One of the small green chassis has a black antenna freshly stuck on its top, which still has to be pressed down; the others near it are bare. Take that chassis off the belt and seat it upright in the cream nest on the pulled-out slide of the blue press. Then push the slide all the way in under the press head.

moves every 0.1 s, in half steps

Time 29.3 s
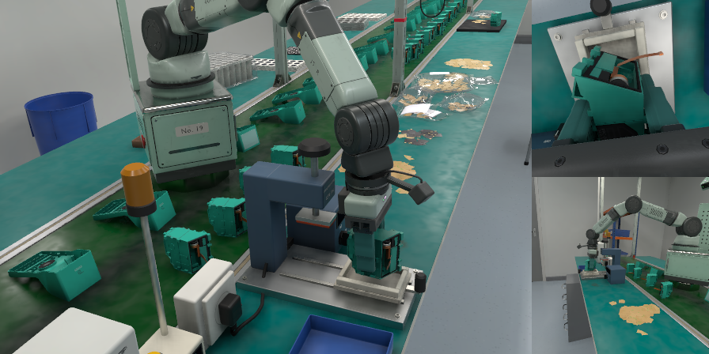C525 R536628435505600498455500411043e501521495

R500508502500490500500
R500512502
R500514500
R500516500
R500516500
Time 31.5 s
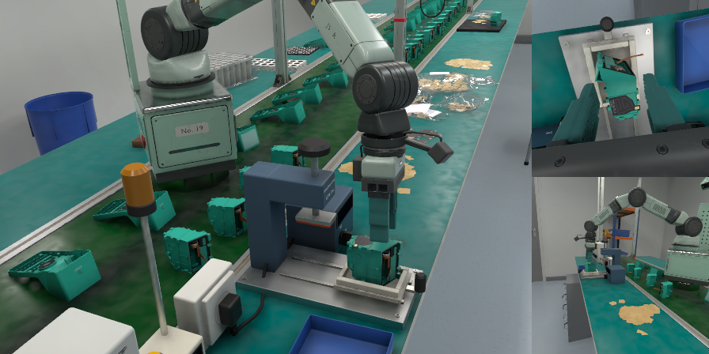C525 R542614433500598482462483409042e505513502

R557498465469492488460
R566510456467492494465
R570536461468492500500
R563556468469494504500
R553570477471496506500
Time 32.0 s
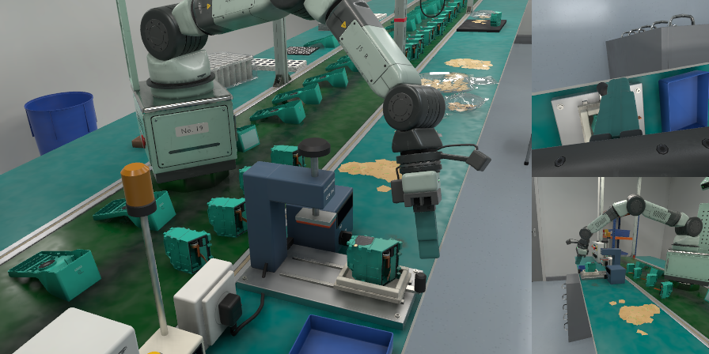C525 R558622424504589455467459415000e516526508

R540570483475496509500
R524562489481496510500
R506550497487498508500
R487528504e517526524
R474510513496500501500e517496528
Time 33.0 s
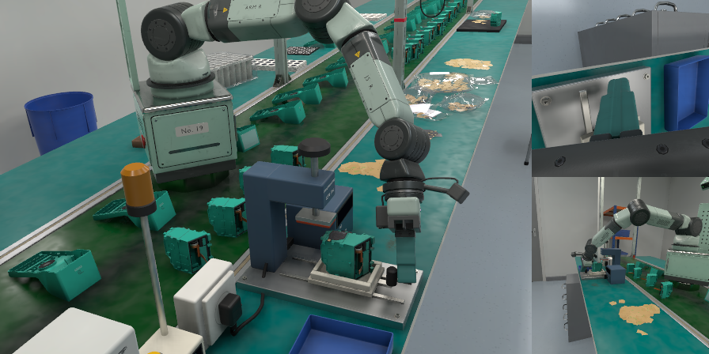C525 R550634428494582443474443422000e528539523

R451500524496504512500
R455500522499504510500e512496530
R459500519499502508500e509496525
R468500514
R478500511
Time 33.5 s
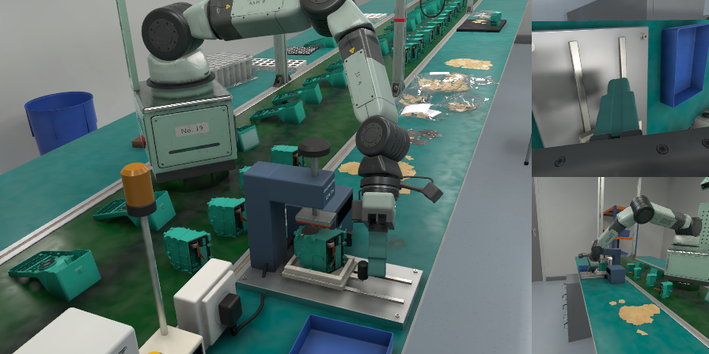C525 R538634433486580441477440424000e530536529

R489500505
hold
hold
R513490496
R529478494500500500540
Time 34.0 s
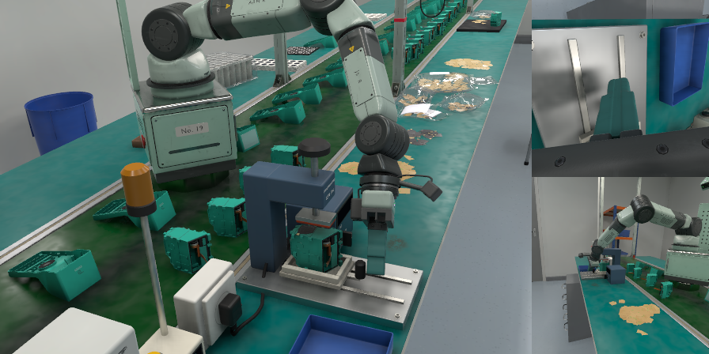C525 R539633433486580441477440424000e530536530

R541458495500500500540
R544442500500500500540
R544430506500500500540
R537430507500500500540
R530440506500500500540
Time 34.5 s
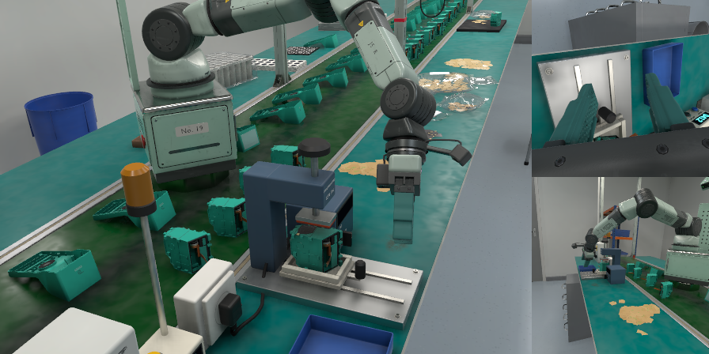C525 R549618434486580441477440424053e530530533

R526452505500500500540
R514474504
hold
hold
hold
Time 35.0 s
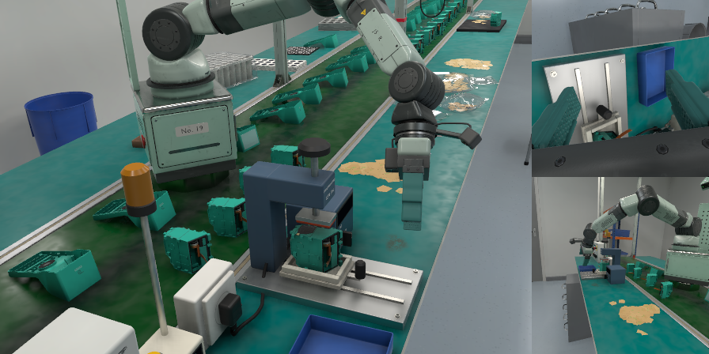C525 R552612435486580441477440424093e530527535

hold
hold
hold
hold
hold
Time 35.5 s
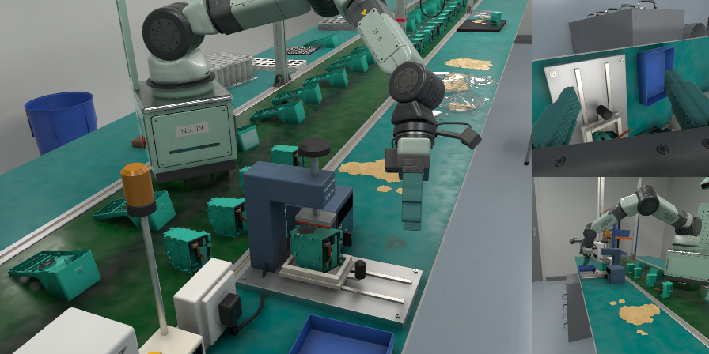C525 R552612435486580441477440424093e530527535

done
